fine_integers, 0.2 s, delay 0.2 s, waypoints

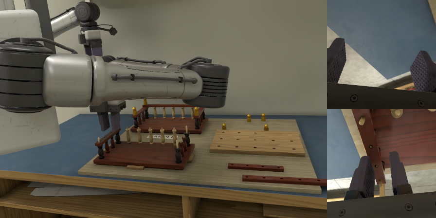R 254 58 109, 0 0 -100, 72 -69 0, 25. L 321 404 293, 0 0 -100, 0 -100 0, 94. Base. Camera 24 -777 379, 43 86 -26, 88 -46 -8
25391,5757,10886,-28890,-12287,40,2480,32128,40447,29284,-31408,-3,9,9400,0,0,0

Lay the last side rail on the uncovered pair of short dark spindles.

30556,-387,11403,-27146,-15769,51,2480,32126,40372,29254,-31414,-3,13,9400,10,3,-6
